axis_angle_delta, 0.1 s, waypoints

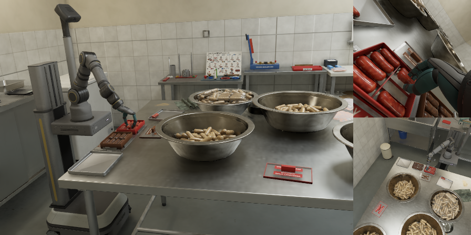R 491 -223 905, 0 0 -100, 100 1 0, 17, tips 12 24 104, 18 53 106, 3 55 105. Base. Camera 1143 -1673 1433, -25 92 -30, 97 24 -6

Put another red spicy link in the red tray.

position: 0.0 0.1 -0.4; rotation: -0.20 -0.51 -0.84 0.8; gripper: 2.2; thumb: 0.0 -0.3 0.0; index: 0.0 0.3 0.0; middle: 0.0 0.3 0.0
base: 0.0 0.1 0.0
